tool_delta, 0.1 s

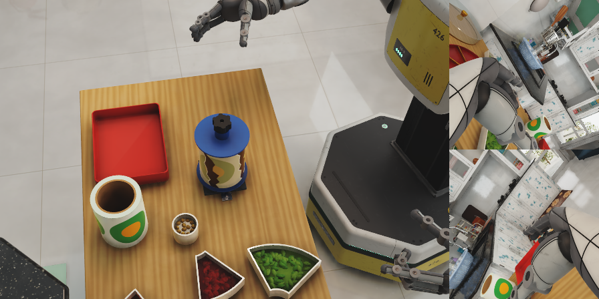R -11 861 973, -40 12 -91, -90 13 42, 104, tips 9 -10 133, 25 112 135, 7 113 135, -11 113 131. L 304 844 438, -83 -1 56, 56 -10 82, 81, tips 9 10 133, 19 -112 135, 5 -63 116, -13 -70 123. Base. Camera 1805, 0 80 60, 100 0 0

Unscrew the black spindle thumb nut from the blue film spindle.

R500500500500500500500 L500500500500500500492t500500500i498500500m501516465r502527452 B500500500
